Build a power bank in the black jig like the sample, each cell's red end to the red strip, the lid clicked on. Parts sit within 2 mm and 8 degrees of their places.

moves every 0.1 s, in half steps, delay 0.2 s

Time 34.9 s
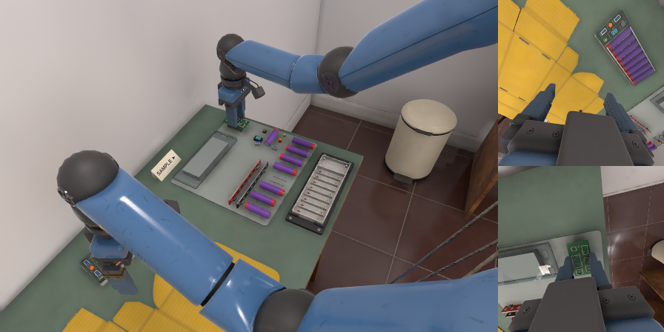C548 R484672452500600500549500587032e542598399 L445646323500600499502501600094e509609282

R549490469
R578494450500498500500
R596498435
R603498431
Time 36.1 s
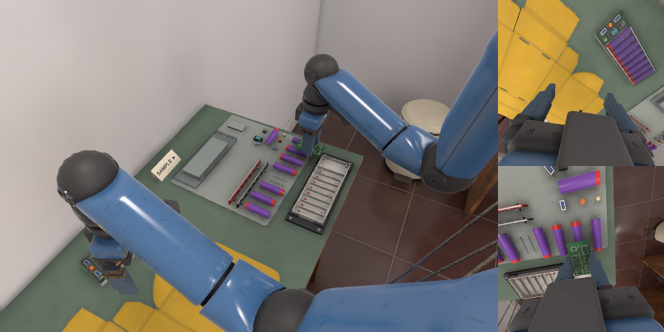C548 R538669416499600500548500588032e587623358 L445646323500600499502501600094e509609282

R538516474
R519512489
R508508497
R502504499
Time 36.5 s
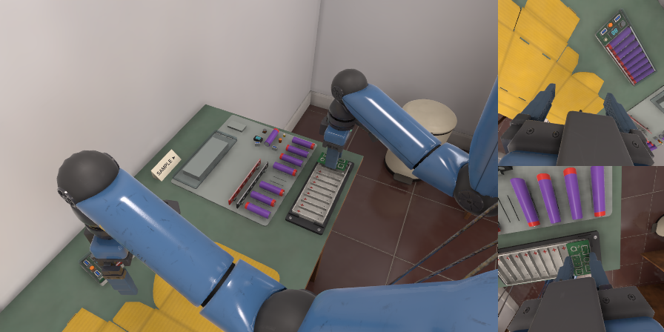C548 R550673408500600501547499588032e597622345 L445646323500600499502501600094e509609282

hold
hold
R501502497
hold
R500504500
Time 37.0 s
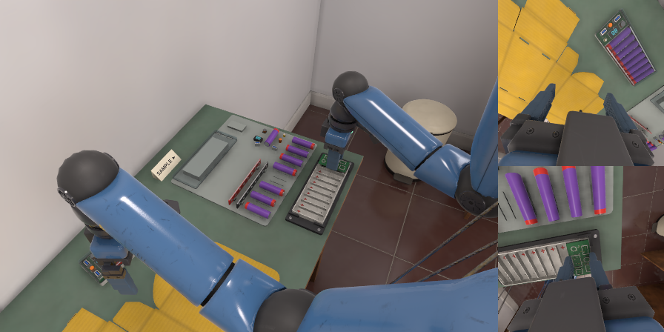C548 R551673408501600500547499588032e597622344 L445646323500600499502501600094e509609282

R500504500
R500504500
R500504500
hold
